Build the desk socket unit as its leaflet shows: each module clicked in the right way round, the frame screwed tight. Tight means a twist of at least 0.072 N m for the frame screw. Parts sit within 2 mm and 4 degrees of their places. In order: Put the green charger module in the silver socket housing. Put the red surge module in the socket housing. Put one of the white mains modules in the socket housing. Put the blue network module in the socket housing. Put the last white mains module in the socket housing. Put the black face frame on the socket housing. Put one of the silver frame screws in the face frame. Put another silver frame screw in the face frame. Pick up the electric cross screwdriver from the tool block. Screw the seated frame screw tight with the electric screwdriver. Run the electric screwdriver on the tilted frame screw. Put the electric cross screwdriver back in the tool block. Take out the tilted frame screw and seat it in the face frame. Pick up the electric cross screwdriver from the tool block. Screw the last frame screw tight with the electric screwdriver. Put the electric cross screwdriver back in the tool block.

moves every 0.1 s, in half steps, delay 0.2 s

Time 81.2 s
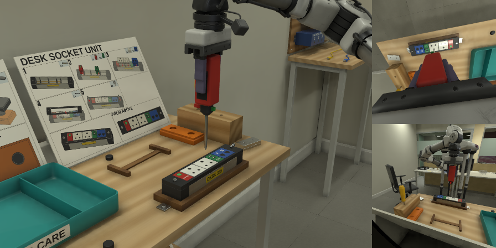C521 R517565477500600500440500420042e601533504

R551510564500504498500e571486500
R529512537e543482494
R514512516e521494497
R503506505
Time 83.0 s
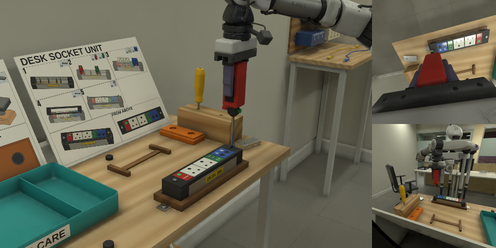C521 R530573493500600500437500423042e617536506

R500498500
hold
hold
R500498500
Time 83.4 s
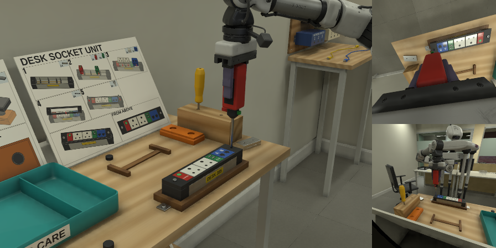C521 R530574494500600500437500423042e617536506

hold
hold
hold
R500500500
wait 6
R500500500
hold
hold
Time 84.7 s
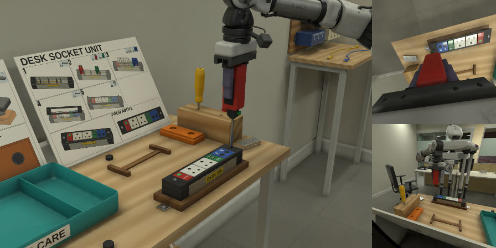C521 R530575494500600500437500423042e617536506

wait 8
R500502500
R500506500
R500508500
R500506500
hold
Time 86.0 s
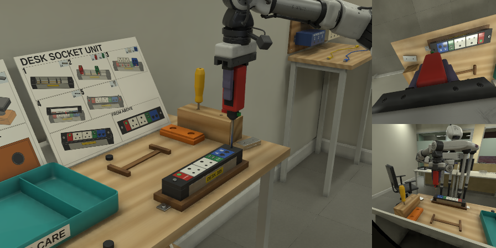C521 R530576494500600500437500423042e617537507

hold
R500506502
R500508502
R500510500
R500512500
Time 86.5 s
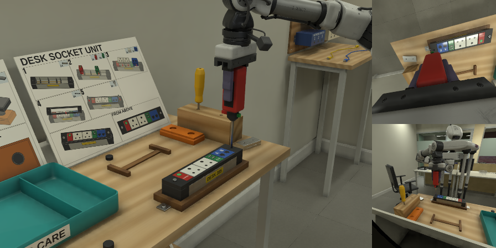C521 R530576494500600500437500423042e617537507

hold
R500510502
hold
hold
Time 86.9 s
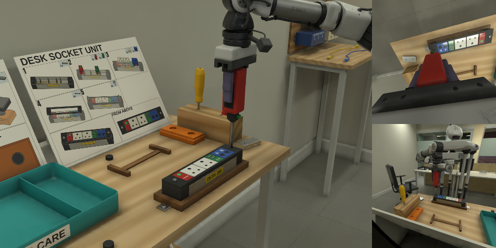C521 R530577494499600500437500423042e617537507

hold
R500506502
R500508502
R500512502
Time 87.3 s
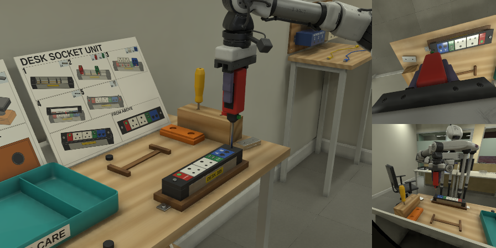C521 R530577494499600500437500422042e617538507

hold
hold
R498514502
hold
